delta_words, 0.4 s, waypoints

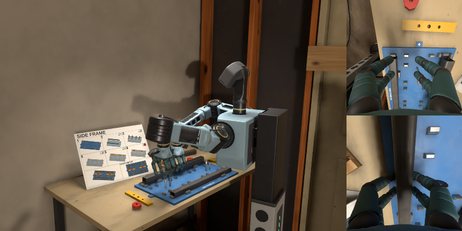R 24 636 1688, 0 100 0, 73 0 -69, 25, tips 19 -20 130, 19 21 131, -19 21 131, -19 -21 130. L -44 550 1386, 0 100 0, -73 0 69, 42, tips 18 29 131, 19 -29 131, -19 -29 131, -19 30 131. Base. Camera 1531, 0 19 98, 100 -1 0

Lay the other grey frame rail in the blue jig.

R right 1 down 7 tipaway 0 close 15t500524489i500463479m500462478r500535480 L right 1 tipaway 0 open 1t500500500i500500500m500500500r500500500 B500500500
